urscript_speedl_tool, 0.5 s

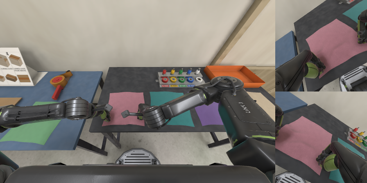R 13 508 223, -15 98 -10, -1 10 100, 0, tips 14 41 122, 23 44 124, 6 48 124, -11 43 56, -22 42 51. L -169 505 207, 15 95 -27, -1 -27 -96, 0, tips 13 -45 123, 22 -48 125, 6 -52 124, -10 -43 56, -22 -42 51. Base. Head 0 50. Camera 1387, 0 77 64, 100 0 0

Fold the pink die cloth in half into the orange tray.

speedl(in_tool([0.001, 0.078, -0.024, -0.10, 0.01, -0.02]), a=5) # right
rq_move(255) # right
set_thumb([-0.005, -0.036, 0.014]) # right
set_index([0.007, 0.025, 0.010]) # right
set_middle([0.001, 0.019, 0.009]) # right
set_ring([0.001, -0.001, 0.001]) # right
set_little([0.000, -0.001, 0.000]) # right
speedl(in_tool([0.006, -0.090, -0.040, 0.27, 0.00, 0.04]), a=5) # left
rq_move(255) # left
set_thumb([-0.005, 0.036, 0.015]) # left
set_index([0.009, -0.024, 0.009]) # left
set_middle([0.000, -0.017, 0.009]) # left
set_ring([0.000, -0.001, -0.001]) # left
set_little([0.000, 0.000, -0.002]) # left
set_base([0.000, 0.000, 0.000])
set_head([0.00, 0.00])
